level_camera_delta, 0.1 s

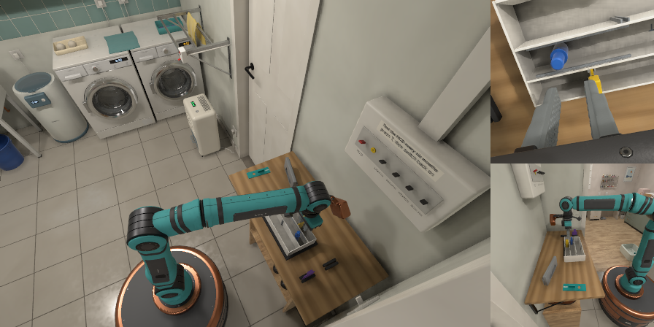R 224 958 430, 0 100 1, -43 -1 91, 26. Camera 1066, -1 79 61, 100 1 0

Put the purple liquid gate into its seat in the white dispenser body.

R497496440500500500514
